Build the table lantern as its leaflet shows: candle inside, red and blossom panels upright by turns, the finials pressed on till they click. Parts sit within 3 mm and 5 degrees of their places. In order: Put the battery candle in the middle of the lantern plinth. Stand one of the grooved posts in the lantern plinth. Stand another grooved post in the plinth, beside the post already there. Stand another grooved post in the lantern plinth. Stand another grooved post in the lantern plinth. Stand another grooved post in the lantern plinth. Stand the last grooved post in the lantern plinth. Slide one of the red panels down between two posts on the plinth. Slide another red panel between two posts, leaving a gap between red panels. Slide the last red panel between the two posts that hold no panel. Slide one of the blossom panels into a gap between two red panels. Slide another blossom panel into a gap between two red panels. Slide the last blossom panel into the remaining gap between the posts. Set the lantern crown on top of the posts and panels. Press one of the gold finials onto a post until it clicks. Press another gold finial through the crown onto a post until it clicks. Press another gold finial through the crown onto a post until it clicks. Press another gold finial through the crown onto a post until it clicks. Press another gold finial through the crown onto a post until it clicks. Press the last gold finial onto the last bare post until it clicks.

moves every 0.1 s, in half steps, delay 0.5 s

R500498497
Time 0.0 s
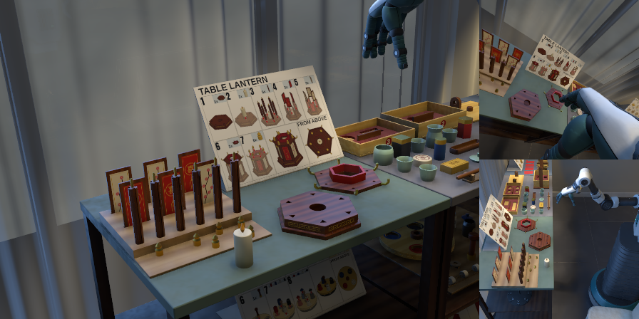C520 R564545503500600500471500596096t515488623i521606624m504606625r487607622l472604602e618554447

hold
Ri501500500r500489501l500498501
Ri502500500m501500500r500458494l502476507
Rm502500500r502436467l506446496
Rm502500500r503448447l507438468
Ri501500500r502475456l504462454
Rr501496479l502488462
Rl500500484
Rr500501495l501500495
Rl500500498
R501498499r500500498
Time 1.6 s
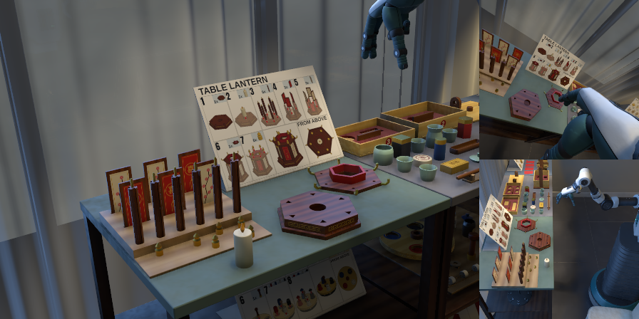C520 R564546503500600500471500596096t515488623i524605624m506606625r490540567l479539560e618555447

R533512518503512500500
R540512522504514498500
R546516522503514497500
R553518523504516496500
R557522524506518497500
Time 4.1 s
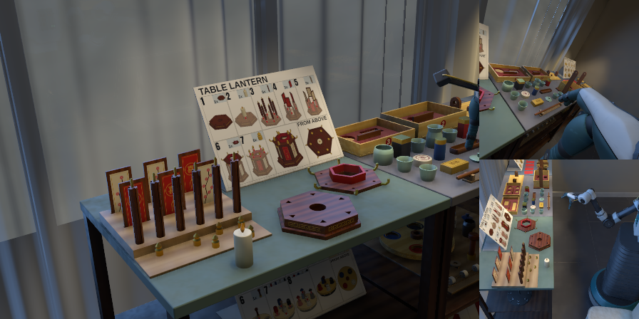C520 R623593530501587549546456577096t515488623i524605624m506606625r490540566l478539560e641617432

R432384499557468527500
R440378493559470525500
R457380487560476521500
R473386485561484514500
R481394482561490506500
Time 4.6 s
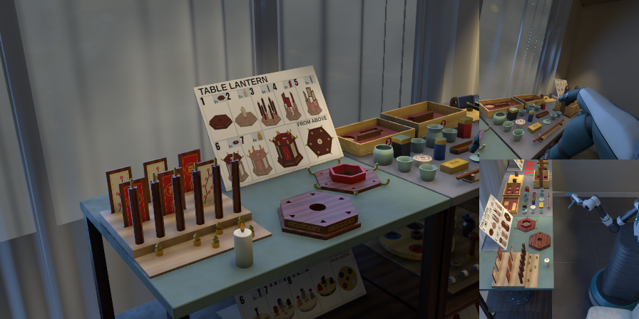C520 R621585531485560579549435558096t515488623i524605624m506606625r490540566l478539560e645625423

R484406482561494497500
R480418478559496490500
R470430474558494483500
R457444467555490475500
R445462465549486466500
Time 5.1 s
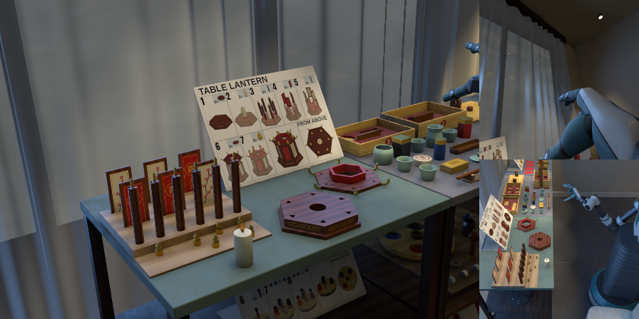C520 R610555530462512592552421532096t515488623i524605624m506606625r490540566l478539560e644623425

R435478463544482462500e499488513
R433496466537478458500
R426512468530476454500
R426530473521476449500
R426544476516474446500
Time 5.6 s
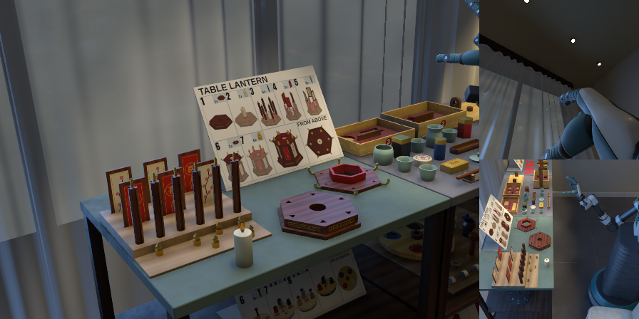C520 R602537524455474585539408493096t515488623i524605624m506606625r490540566l478539560e643621428

R434560482510474443500
R443574487503476442500
R453584491497480439500
R462590494491482439500
R473594496486484440500
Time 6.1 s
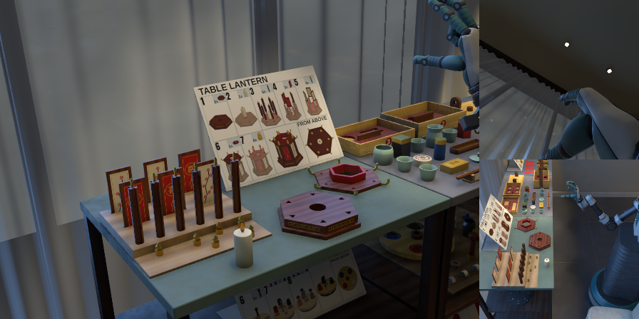C520 R584540517430476567506404472096t515488623i524605624m506606625r490540566l478539560e641618431

R486596498482488441500
R499594499479492444500
R508592500475494445500
R520588500473496447500
R528584499472500448500
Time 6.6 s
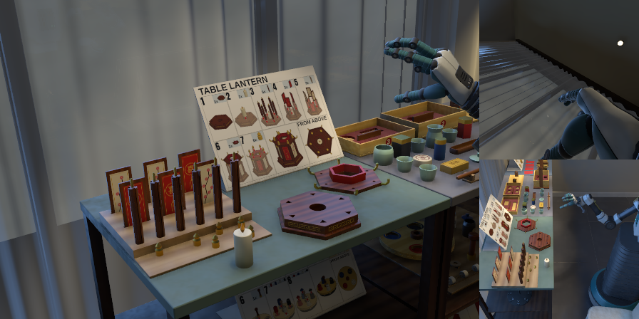C520 R571562514416515552465411471096t515488623i524605624m506606625r490540566l478539560e640615433

R534578496472504451500
R538570495472506454500
R542560493472508457500
R545554490474508458500
R546546489475510462500
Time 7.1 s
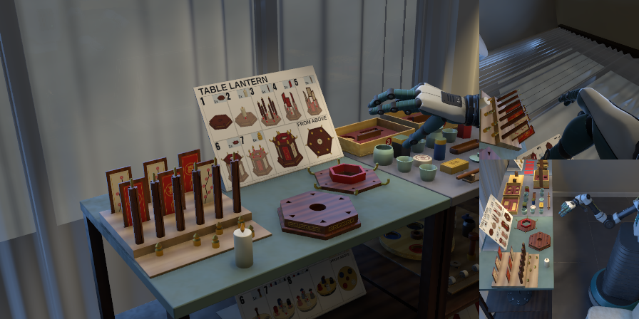C520 R574587514431561539429431483096t515488623i524605624m506606625r490540566l478539560e639613436

R545540488475510465500
R544534489478512468500
R539526488481512471500
R538522486482510475500
R534516488482510478500
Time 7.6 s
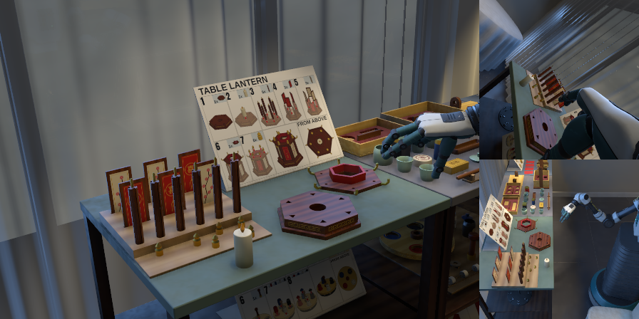C520 R585605512461589524408460501096t515488623i524605624m506606625r490540566l478539560e639611437

R531514488484510479500
R524508490488508483500
R520506488491506486500
R517504491494504489500
R510502493494504492500
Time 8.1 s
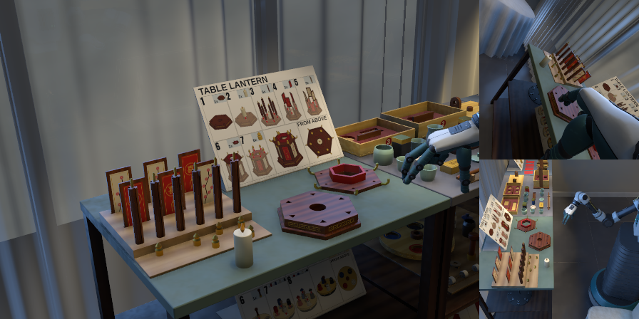C520 R598614509488599508402487517096t515488623i524605624m506606625r490540566l478539560e638610438

R504500496
R500496497
R500496497
hold
hold
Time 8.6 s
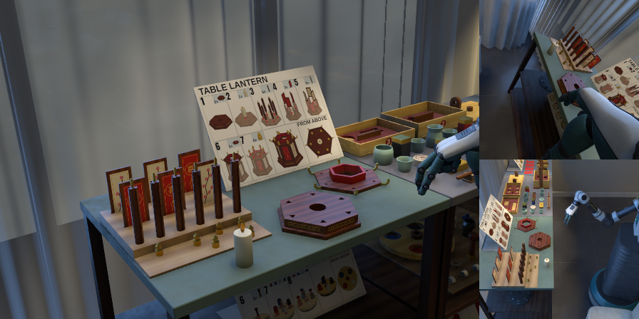C520 R603616507499600501402498522096t515488623i524605624m506606625r490540566l478539560e638610438

hold
hold
R498496496
R497494494
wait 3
R499502499t500505501i500493501m500494500
R499508499t500512501i500485501m500488500
Rt500512501i500486501m500488500
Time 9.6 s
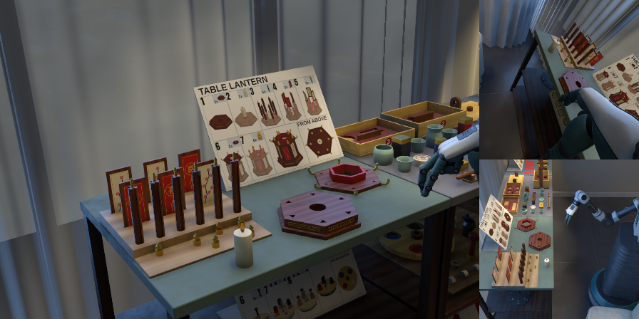C520 R604616507500600500403500523096t515488623i524605624m506606625r490540566l478539560e637609438

Rt500513500i500489500m500488500
Rt500512500i500489500m500488500
Rt500512500i500491500m500488500
Rt500505500i500499500m500498500
Rt501514499i500495499m500494499r500500498l501501498 E494502
Rt501523497i499489499m500490498r500500497l501500497 E474507
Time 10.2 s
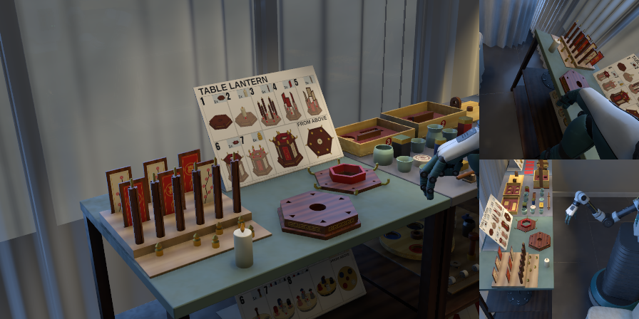C520 R604618507500600500403500523078t515500624i524591626m506595625r490540566l478539560e638610438

Rt501525496i499486499m500487498r500500497l501500497 E443516
Rt501519496i499489499m500488498r500500497l501500497 E408526
Rt501509498m500493499r500500497 E379535
Rt500503499i500498499r500500497l500500498 E360541
Rr500500497l500500498 E354542
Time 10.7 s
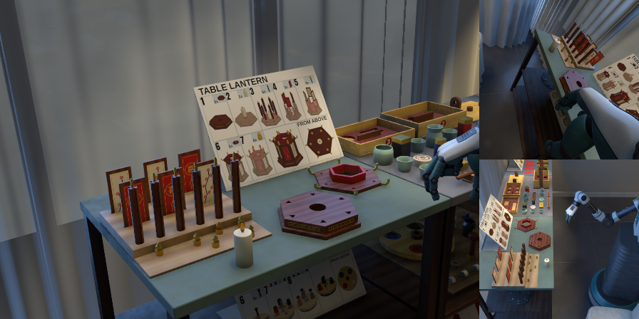C520 R604618507500600500403500523050t516516624i524581625m506582625r490540565l479539559e638610438

Rt500499500r500500497l500500498 E362539
R499498496500500498500l500501498 E383533
Rr500501498l500501498 E415524
hold
Rr500501498l500501499
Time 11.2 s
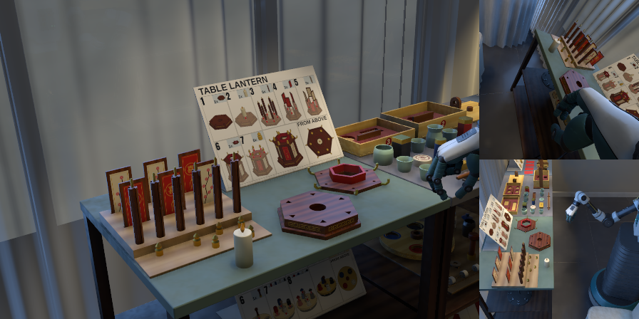C520 R604618507500600500403500523014t517539620i523567624m506568623r490540560l479539554e638610438

Rr499501499l500501499
Rl500501499
Rr500501499
Rr500502499
hold
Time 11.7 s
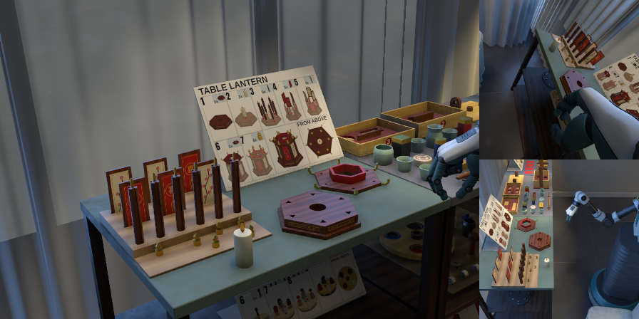C520 R604618507501600500403501523015t517538620i523568624m506568623r490541558l479540552e637610438

Rt498482504i501506502m500506503r500499507l501498506
Rt498475504i501513502m500512503r500498507 B502499505
B507497515
Rt500489501m500507500 B513495527
Rr500500502l500500502 B519493539
Rr500500502 B524491550
Rr500500502l500500502 B529489560
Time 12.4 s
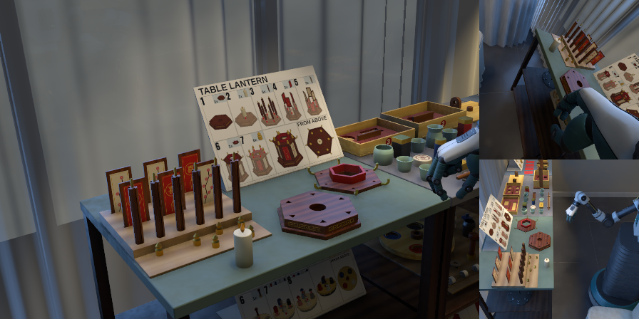C520 R604618507501600500403501523026t516530622i523571625m506571624r490542559l479540554e637610438

Rr500500502 B532488567
Rl500500501 B535487574
Rr500499501 B537486579
B539486581
R498496498 B540486582
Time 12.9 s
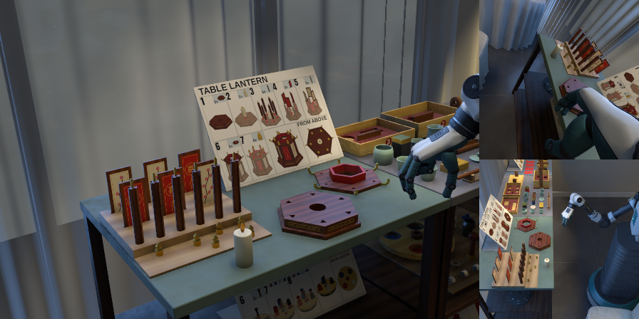C520 R583618512500600500400500508052t515513624i524580626m506580625r490541565l479539558e627610450

B540486582
B538487580
B535488574
B532489566
B528489559
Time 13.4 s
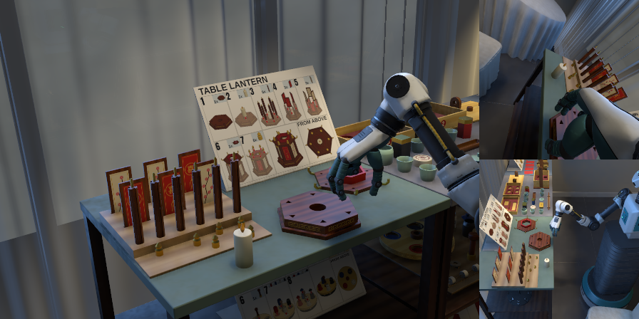C520 R544618515500600500402501480052t515513624i524580626m506580625r490540566l478539559e603610466

B523491549
B518493539
B513495527
B507497515
hold
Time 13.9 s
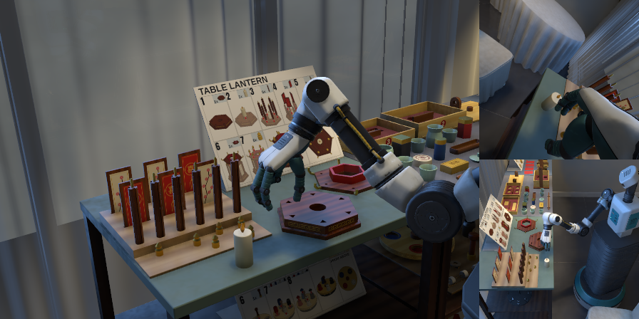C520 R508618507501600500410501456052t515513624i524580626m506580625r490540566l478539559e577610475

hold
hold
hold
hold
hold
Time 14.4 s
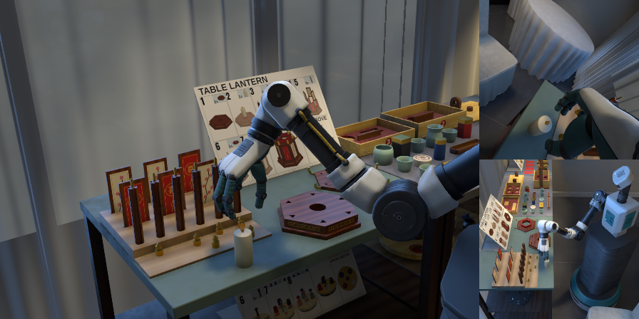C520 R496618502501600500415501448052t515513624i524580626m506580625r490540566l478539559e569610476

hold
hold
R497512489
R492530485500498500500
R492544485
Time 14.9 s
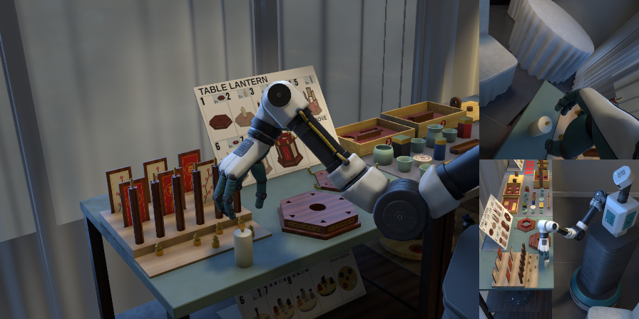C520 R496618502500600500415501448052t515513624i524580626m506580625r490540566l478539559e569610476

R496546491
R501548494
R500546496
R502538496
R501526498
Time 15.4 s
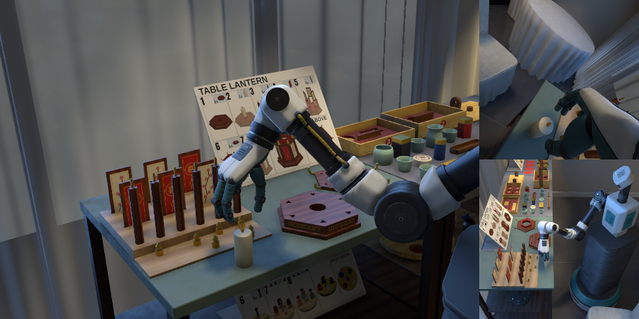C520 R495622500501600500415501447052t515513624i524580626m506580625r490540566l478539559e570611474

R501512498
hold
hold
hold
Rt500505500i500495500m500495500
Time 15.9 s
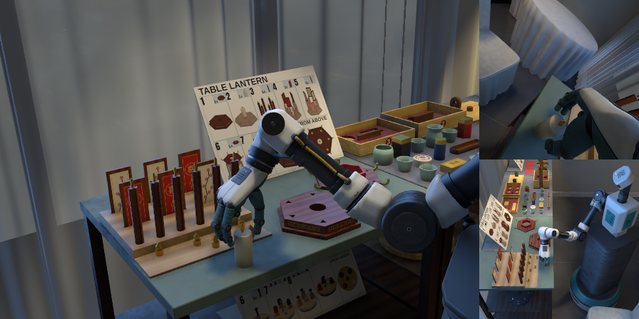C520 R495633500500600500415500447052t515513624i524580626m506580625r490540566l478539559e573615473

hold
Rt500505500i500495500m500495500
Rt500504500i500495500m500495500
Rt500504500i500495500m500495500
Rt500504500i500494500m500495500
Rt500504500i500494500m500495500
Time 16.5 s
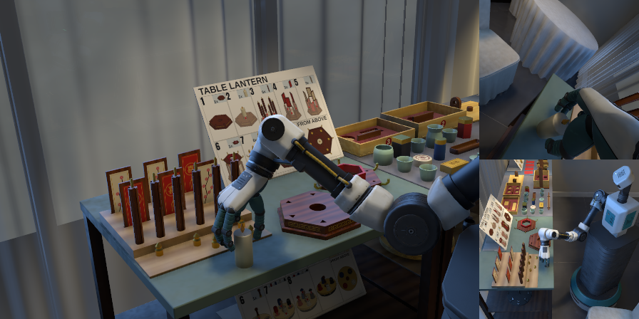C520 R495634500500600500415500447045t515516625i524577626m506577625r490540566l478539559e573615473

Rt500505500i500494500m500495500
Rt500502500i500498500m500499500
Rt500508498i499497499m500498499r500500498l501500499
R501498498500498500500t501514497i499495498m500496498r500500497l501500497
Rt501516496i499493498m500494498
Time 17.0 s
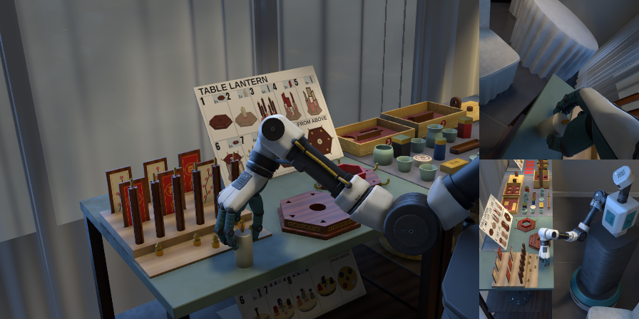C520 R495634500500600500415500447034t515521625i524570626m506570625r490540566l478539559e573615473

R501488498i499491498m500492498r500500497
R501474498t501515497r500500497l500500498
R499462497l500500498
R500458496r500500497l500501498
R502466496i499492498r500500497l501501498
R502478496
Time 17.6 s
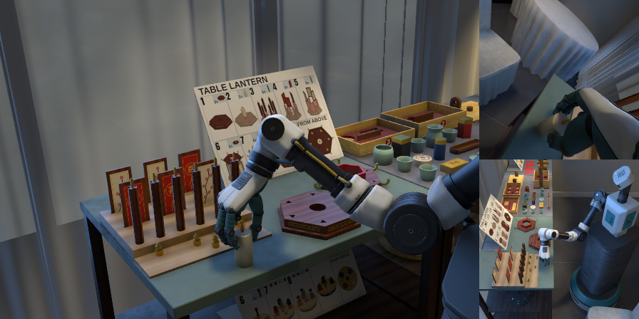C520 R495634500500600500415500447031t515523624i524569625m506569625r490540563l479539557e573615473

R501492498r500501498l500501498
hold
hold
R516492513500504500500r500501499l500501498
R535486532500508500500
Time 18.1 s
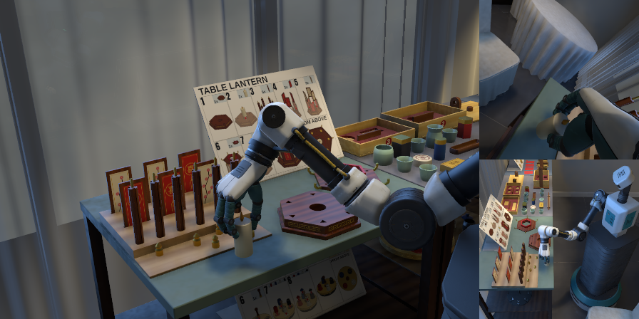C520 R495627500500600500415500447031t515522624i524568626m506569625r490540559l479540554e571613474

R556480556501512503500
R570476570501516503500r499501499
R580478580500518500500
R583482583500518500500
R582488585500518500500
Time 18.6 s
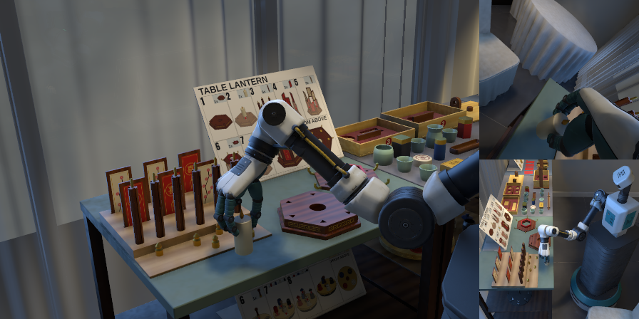C520 R497626502501600500415501448031t515522624i524568626m506569625r490541557l478542551e572614476

R583492583500518500500
R583492583500520500500
R583488583500518500500
R579488582500518500500
R572494573500516500500
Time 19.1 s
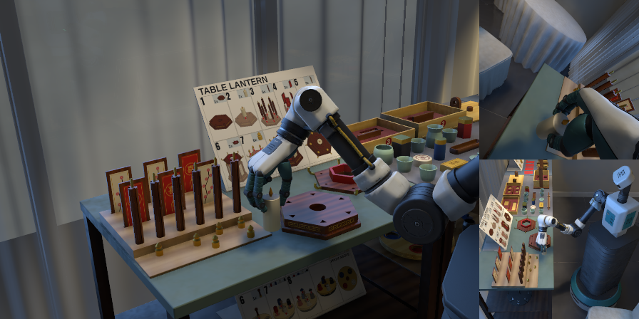C520 R516622522499600501408499462031t515522624i524568626m506569625r490542556l478542551e588619494

R548512547500512500500
R525526522
R505524503
hold
hold
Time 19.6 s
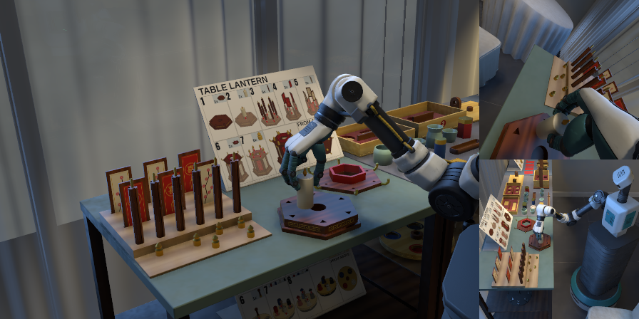C520 R535621541499600501403499475031t515522624i524568626m506569625r490542556l478542551e615616516

hold
hold
R502502496
R501510498
R499516497t502515496m500493497r500501499
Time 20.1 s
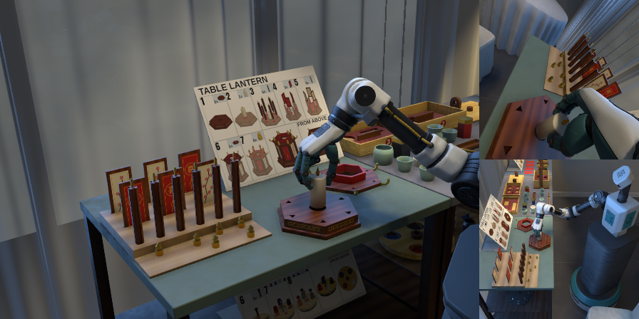C520 R539625546499600501402499479031t515522624i524568626m506569625r490542556l478542551e621616518

R499520497
R500522496
R502522496
R502514496
hold
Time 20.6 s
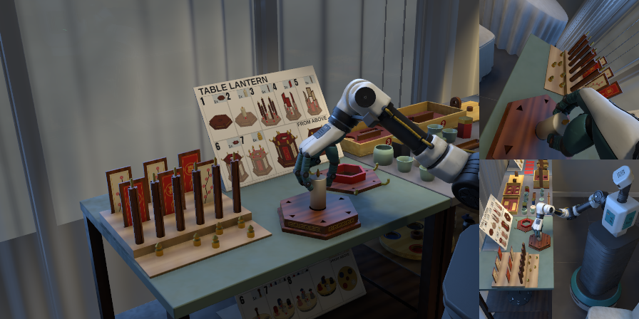C520 R539627546499600501402499479031t515522624i524568626m506569625r490542556l478542551e622617517

R499498497
hold
hold
Rt501508499i500496499m500497499
Rt500501500i500500501m500500501
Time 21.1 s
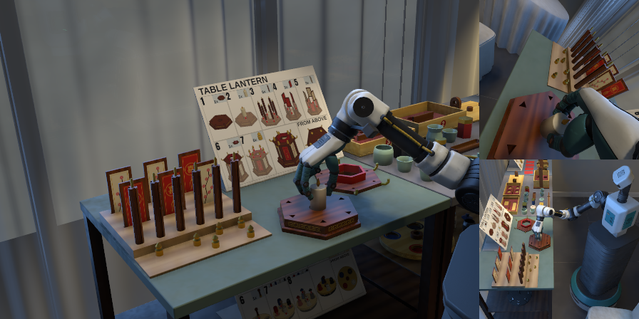C520 R539632546499600501402499479031t516522624i524568625m506568625r490543556l478542550e623618515

Rt500498500i500502500m500502500
Rt500496500i500504500m500504500
Rt500494500i500509499m500508499r500499502l500499501
Rt500494500m500507500r500498506l501498505
Rt500498500i500505500r500499504l500498504
Rr500499503l501498506
Rr500499505l500499504
Rl501499504
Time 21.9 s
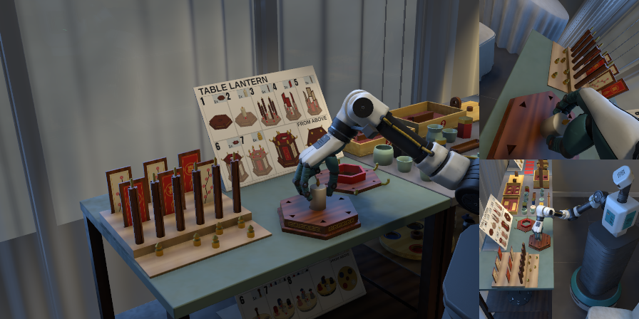C520 R539632546499600501402499479040t516518624i524573626m506573625r490542556l478542551e623619515

R501486498r500500504
R501466498
R501446498r500500501l500500501
R502436496
R491428495
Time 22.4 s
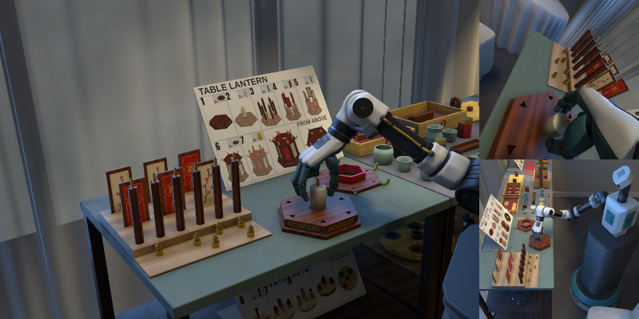C520 R539632546499600501402499479047t516516624i524578626m506577625r490540564l479539558e623619515

R477422493500502500500
R472432492
R483460494
hold
hold
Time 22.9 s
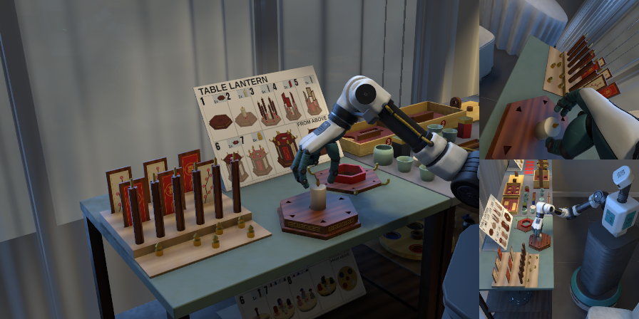C520 R538618546499600501402499479047t516516624i524578626m506577625r490540566l479539560e620614519

hold
R465472493500502500500t499505500i500495500m500495500
R430446487500506500500
R402434481500508500500i500494500m500495500
R400442480501508498500t500504500i500495500m500495500
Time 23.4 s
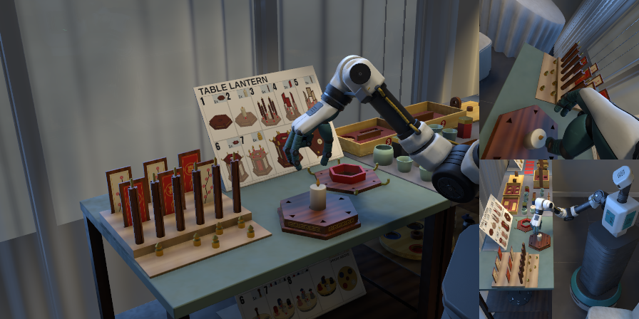C520 R535612546499600501402499480047t516516624i524578626m506577625r490540566l479539560e612612519

R397456481501508498500t500504500
R396468480502508501500
R393482481502508501500t500503500i499497500
R388488481502508501500t500501500i500499500
R388492481502508501500t501504499i500498499m500498499l500500499
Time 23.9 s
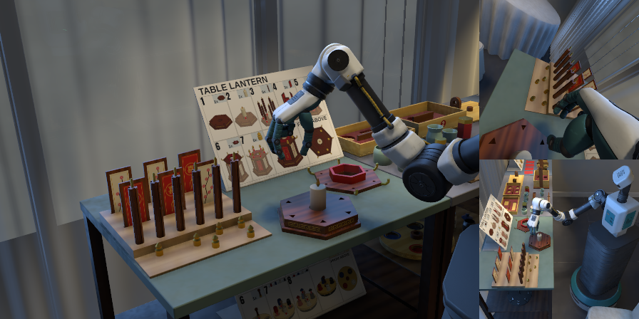C520 R517601543500600500401500485034t515522624i524570626m506570625r490540566l479539560e588606512

R387492480502510501500t500501500i500501500m500500501l500501500
R397492481502508501500t500499500m500500501
R405492483502508501500t500498501
R428502487
R449516489501506503500m500500499
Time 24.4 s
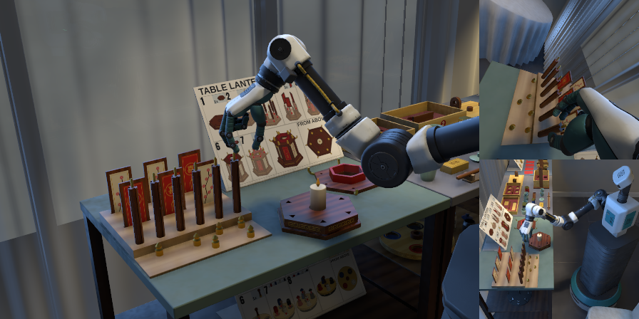C520 R492598539500600499400500491028t515525624i524568625m506569625r490540566l479539560e566591500

R476520494
hold
hold
R501496498502500501500
hold
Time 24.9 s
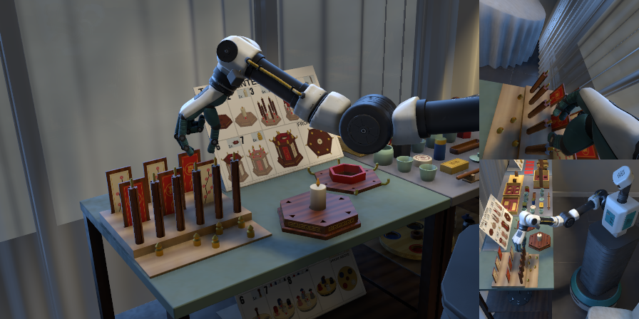C520 R472598536501600499400501496029t515524625i524569626m506569626r490540566l478540560e557573495

hold
R500516496
R500536496
R503552495
R502552496
